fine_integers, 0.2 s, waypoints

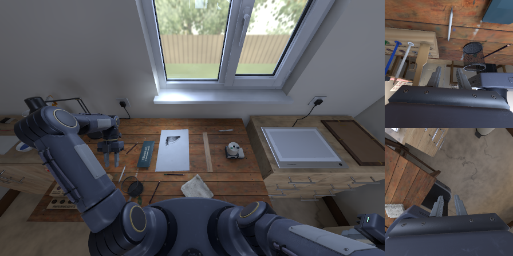R 36 -471 284, 0 0 -100, -76 -64 0, 27. L 332 419 144, -71 0 -70, 0 -100 0, 38. Base. Head 0 50. Camera 49 0 780, 64 0 -77, 0 -100 0
3581,-47071,28433,-28467,13239,-59,2698,33229,41946,14450,-28942,66,12164,3773,0,0,0,-2,8715

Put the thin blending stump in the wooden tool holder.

3505,-47032,28445,-28467,13239,-71,2698,38229,42445,7450,-29299,10,11345,3773,-2,2,0,-9,8716
